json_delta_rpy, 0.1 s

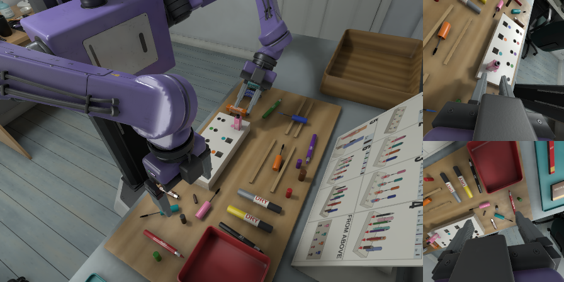R 539 -175 188, 0 0 -100, 0 -100 0, 94. L 419 165 98, 0 -67 -74, -88 -35 32, 30. Base. Camera 773 -312 610, -49 46 -74, 74 67 -7

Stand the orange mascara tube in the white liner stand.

{"left": {"position": {"x": -2.9, "y": 2.6, "z": -2.2}, "rotation": {"roll": 3.2, "pitch": 7.2, "yaw": 3.6}}}
